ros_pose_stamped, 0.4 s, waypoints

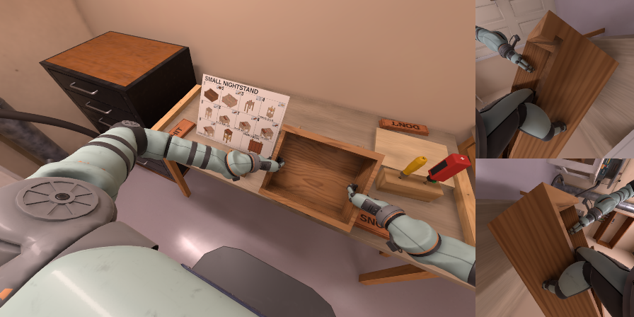R 513 -173 888, 88 1 -47, -1 100 -1, 7, tips 15 30 104, 18 49 105, 5 50 106. L 525 113 875, 88 0 -47, -1 100 -1, 7, tips 14 -30 104, 18 -50 105, 6 -50 105. Base. Head 27 50. Camera 93 35 1440, 53 29 -80, 45 -89 -3
right_pose: {position: {x: 0.5128, y: -0.1727, z: 0.8884}, orientation: {x: -0.006, y: 0.858, z: 0.001, w: 0.513}}
right_gripper: {position: 0.0072}
right_thumb: {thumb_x: 0.0148, thumb_y: 0.0296, thumb_z: 0.1042}
right_index: {index_x: 0.0182, index_y: 0.0491, index_z: 0.1053}
right_middle: {middle_x: 0.0046, middle_y: 0.0495, middle_z: 0.1058}
left_pose: {position: {x: 0.5246, y: 0.1135, z: 0.8754}, orientation: {x: -0.005, y: 0.859, z: 0.000, w: 0.513}}
left_gripper: {position: 0.0075}
left_thumb: {thumb_x: 0.0135, thumb_y: -0.0299, thumb_z: 0.1039}
left_index: {index_x: 0.0175, index_y: -0.0496, index_z: 0.1048}
left_middle: {middle_x: 0.0055, middle_y: -0.0503, middle_z: 0.1053}
base: {forward: 0.0000, left: 0.0000, turn_left: 0.000}
head: {pan: 0.471, tilt: 0.872}

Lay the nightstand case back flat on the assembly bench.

right_pose: {position: {x: 0.5134, y: -0.1725, z: 0.8774}, orientation: {x: -0.004, y: 0.918, z: -0.001, w: 0.397}}
right_gripper: {position: 0.0000}
right_thumb: {thumb_x: 0.0190, thumb_y: 0.0670, thumb_z: 0.0804}
right_index: {index_x: 0.0161, index_y: 0.0217, index_z: 0.0894}
right_middle: {middle_x: 0.0039, middle_y: 0.0337, middle_z: 0.0966}
left_pose: {position: {x: 0.5217, y: 0.1132, z: 0.8597}, orientation: {x: -0.006, y: 0.918, z: -0.001, w: 0.398}}
left_gripper: {position: 0.0000}
left_thumb: {thumb_x: 0.0158, thumb_y: -0.0669, thumb_z: 0.0809}
left_index: {index_x: 0.0165, index_y: -0.0230, index_z: 0.0897}
left_middle: {middle_x: 0.0041, middle_y: -0.0361, middle_z: 0.0982}
base: {forward: 0.0002, left: 0.0002, turn_left: 0.000}
head: {pan: 0.470, tilt: 0.871}
